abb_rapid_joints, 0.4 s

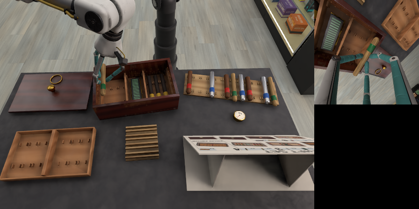R joints 70 93 -79 125 -107 101 -34, 269 -480 991, -16 -35 -92, -38 -84 38, 20, tips 0 -18 199, 13 9 199, -13 8 199. Torso joints 437. Base. Camera 775 -543 1541, -45 27 -85, 54 84 -2
MoveAbsJ [70.4,92.8,-78.8,124.9,-106.8,101.1,-33.6], vmax, fine, tool0;
g_MoveTo 20.4;
Set_thumb [0.0,-18.5,199.1];
Set_index [13.1,8.5,199.0];
Set_middle [-13.3,8.4,198.5];
Set_torso [436.8];
Set_base [0.0,0.0,0.0];

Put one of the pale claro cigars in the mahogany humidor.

MoveAbsJ [70.1,93.1,-78.8,124.8,-107.4,101.3,-34.2], vmax, fine, tool0;
g_MoveTo 5.5;
Set_thumb [0.0,-15.0,198.5];
Set_index [12.5,5.8,198.5];
Set_middle [-12.5,5.6,197.8];
